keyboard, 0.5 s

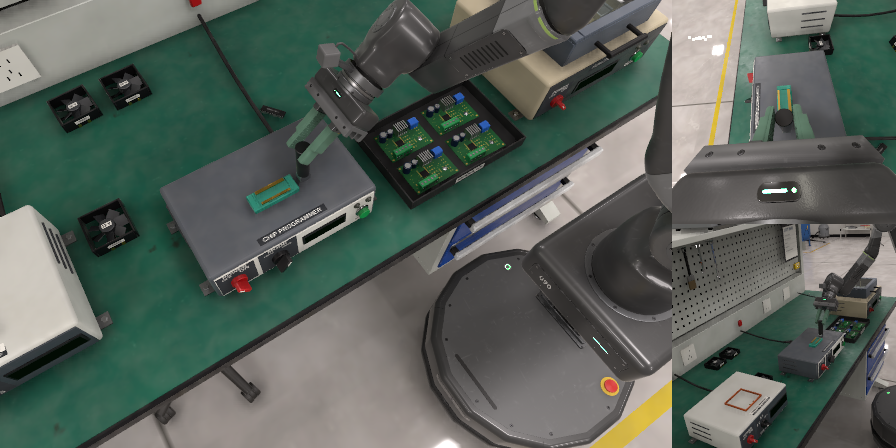R -51 627 450, -65 64 -41, -54 0 84, 26. Camera 1586, 0 89 45, 100 -1 0

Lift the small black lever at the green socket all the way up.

> a4 s3 z15
